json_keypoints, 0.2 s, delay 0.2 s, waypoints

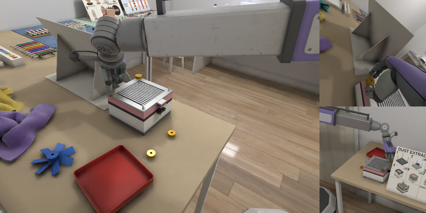R 809 113 880, 0 1 -100, 67 -74 -1, 32, tips 16 24 122, 24 71 123, 6 70 122, -8 31 74, -18 31 67. Base. Camera 391 517 1216, 40 -71 -58, -85 -52 5
{"arm": {"points": [808.7, 112.0, 999.5, 791.5, 132.5, 879.7, 826.3, 94.3, 879.4], "thumb": [15.6, 24.1, 121.8], "index": [23.8, 71.0, 122.9], "middle": [5.7, 70.5, 122.3], "ring": [-8.1, 30.6, 73.6], "little": [-18.0, 31.0, 67.2]}, "base": [0.0, 0.0, 0.000]}

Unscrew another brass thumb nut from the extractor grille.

{"arm": {"points": [808.9, 113.8, 997.5, 810.4, 139.3, 877.5, 807.4, 87.5, 877.6], "thumb": [15.6, 24.0, 121.8], "index": [23.2, 71.4, 122.9], "middle": [6.7, 70.5, 123.3], "ring": [-8.3, 31.3, 77.6], "little": [-17.4, 31.6, 69.6]}}
